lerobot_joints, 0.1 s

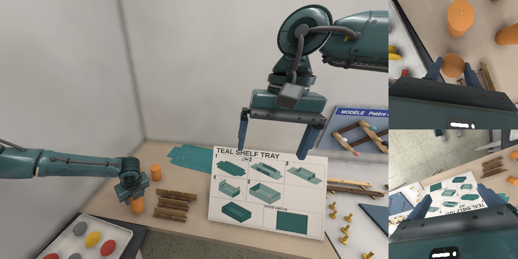R joints 124 23 -95 92 -58 98 -110, 412 -61 1268, 0 0 -100, 0 100 0, 110. L joints 96 65 -123 111 63 -68 -67, 428 372 930, 17 25 -95, 84 -54 1, 51. Torso joints 488. Base. Head 16 27. Camera 118 26 1446, 85 25 -45, 28 -96 0
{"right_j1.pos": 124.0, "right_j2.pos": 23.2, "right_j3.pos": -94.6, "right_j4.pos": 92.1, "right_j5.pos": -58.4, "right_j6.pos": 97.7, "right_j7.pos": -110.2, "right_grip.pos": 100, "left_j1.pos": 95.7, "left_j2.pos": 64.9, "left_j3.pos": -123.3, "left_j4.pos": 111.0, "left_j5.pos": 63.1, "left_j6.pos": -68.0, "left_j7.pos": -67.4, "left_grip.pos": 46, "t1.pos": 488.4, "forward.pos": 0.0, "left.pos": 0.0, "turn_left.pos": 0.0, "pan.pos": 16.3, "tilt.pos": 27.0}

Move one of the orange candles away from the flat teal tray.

{"right_j1.pos": 123.9, "right_j2.pos": 23.1, "right_j3.pos": -94.6, "right_j4.pos": 92.0, "right_j5.pos": -58.4, "right_j6.pos": 97.7, "right_j7.pos": -110.2, "right_grip.pos": 100, "left_j1.pos": 94.8, "left_j2.pos": 64.5, "left_j3.pos": -123.4, "left_j4.pos": 110.3, "left_j5.pos": 62.5, "left_j6.pos": -67.1, "left_j7.pos": -67.1, "left_grip.pos": 39, "t1.pos": 488.5, "forward.pos": 0.0, "left.pos": 0.0, "turn_left.pos": 0.0, "pan.pos": 16.3, "tilt.pos": 27.0}
